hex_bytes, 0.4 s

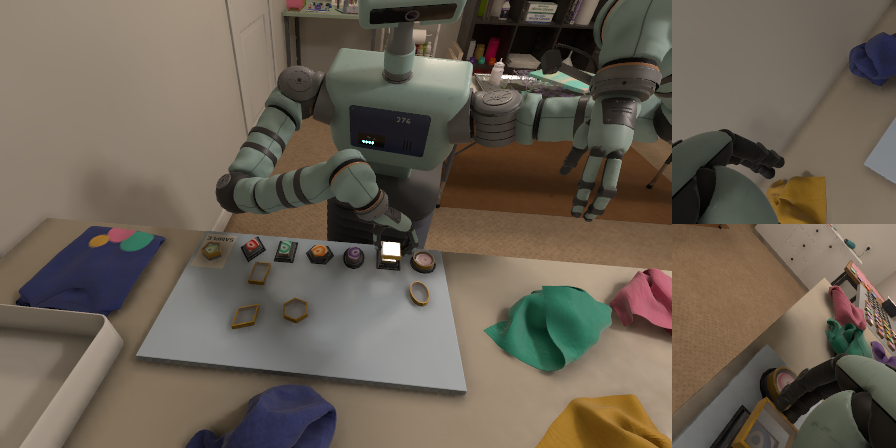R 128 504 505, 0 100 0, 99 0 -10, 37, tips 12 14 104, 18 63 105, 4 63 105. L 319 255 370, 0 100 0, 28 0 96, 81, tips 13 10 103, 18 -89 104, 3 -90 105. Base. Camera 560, 2 66 75, 100 -2 0

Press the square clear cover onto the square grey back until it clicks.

7F07FE8C87FD7DD7E1BB0800800800800800800800800800800800800800800800000800800800800800800800800800800800800
